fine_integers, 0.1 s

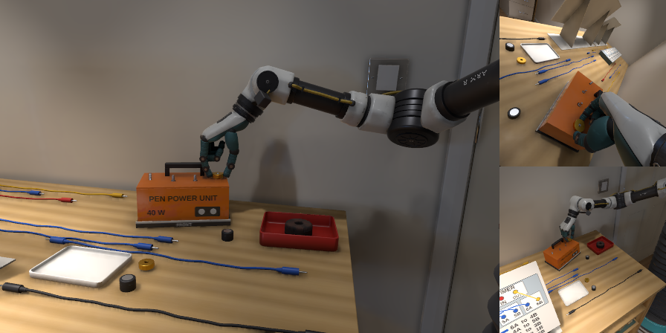R 495 -562 927, 0 0 -100, 100 5 0, 12, tips 15 29 125, 15 67 126, 6 44 74, -10 40 66, -21 39 60. Base. Camera 454 262 1138, -4 -97 -23, -100 3 3
49481,-56173,92697,-21600,-22811,25,1151,1460,2880,12463,1491,6711,12584,636,4351,7391,-1006,4018,6584,-2136,3893,5993,0,0,0

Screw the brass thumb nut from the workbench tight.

49498,-56157,92677,-22570,-21837,23,0,1558,3772,12212,1638,5498,12289,636,4349,7189,-1006,4018,6382,-2085,3892,5791,1,-6,-2
